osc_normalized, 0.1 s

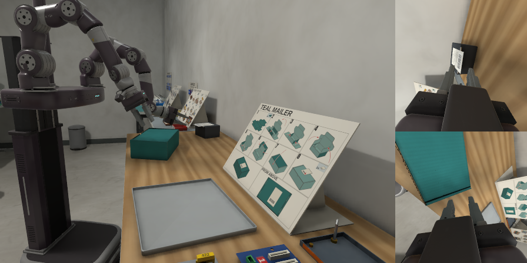R 488 -118 170, 47 8 -88, 88 2 47, 35. L 576 276 107, 81 46 -38, -32 -20 -93, 32. Base. Camera 840 -1049 355, -14 96 -22, 99 15 3

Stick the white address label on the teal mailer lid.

[0.011, -0.001, -0.027, 0.010, 0.045, 0.011, 0.26, 0.034, 0.046, -0.030, 0.048, -0.059, 0.051, 0.33, 0.000, 0.000, 0.000]
